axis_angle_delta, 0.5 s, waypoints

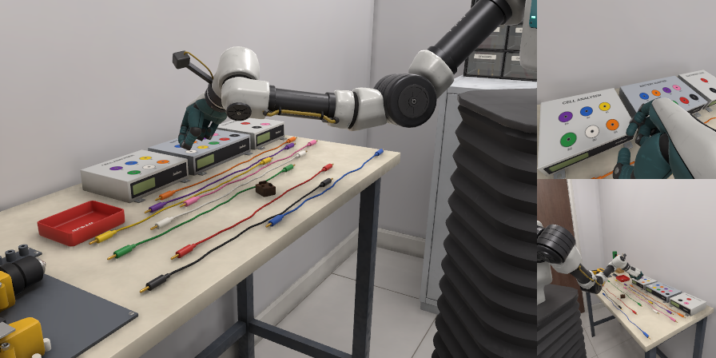R 674 -237 89, 46 7 -89, 18 -98 2, 9, tips 17 30 106, 18 64 108, 6 44 74, -10 40 66, -21 39 60. Base. Camera 564 828 390, -6 -94 -33, -100 7 -1

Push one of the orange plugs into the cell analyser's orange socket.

position: -0.1 0.0 0.1; rotation: 0.50 -0.76 0.41 0.1; gripper: 0.9; thumb: 0.0 0.0 0.0; index: 0.0 0.0 0.0; middle: 0.0 0.0 0.0; ring: 0.0 0.0 0.0; little: 0.0 0.0 0.0
base: 0.5 -0.7 2.8
